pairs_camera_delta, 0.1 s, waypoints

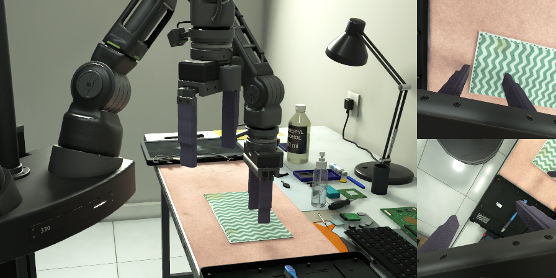R 2 16 817, -1 96 27, 54 -22 81, 110. L 110 156 1113, -1 96 27, -20 -27 94, 64. Camera 514, 1 -96 -27

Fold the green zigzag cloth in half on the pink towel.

R: position x=+0 y=+0 z=+0 | L: position x=-1 y=+21 z=+4 rotation rx=-0.2 ry=-0.5 rz=-0.3
